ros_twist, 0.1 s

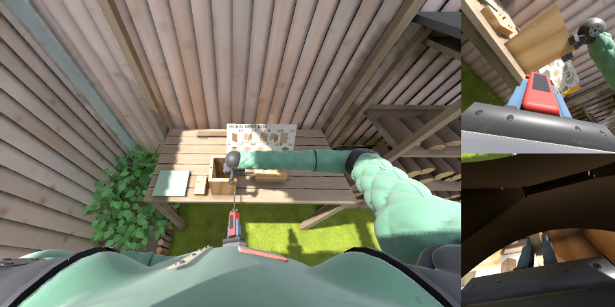R 589 -21 850, 18 -2 -98, 1 100 -2, 15. L 334 -18 821, 100 -1 -1, 0 -70 72, 42. Base. Head 0 52. Camera 135 0 1643, 61 0 -79, 0 -100 0

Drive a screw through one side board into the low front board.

right_twist: {linear: {x: 0.000, y: 0.000, z: 0.000}, angular: {x: 0.00, y: 0.00, z: 0.00}}
right_gripper: {position: 0.000}
left_twist: {linear: {x: 0.013, y: 0.000, z: 0.000}, angular: {x: 0.00, y: 0.00, z: 0.00}}
left_gripper: {position: 0.032}
cmd_vel: {linear: {x: 0.000, y: 0.000}, angular: {z: 0.00}}
head: {pan: 0.00, tilt: 0.00}
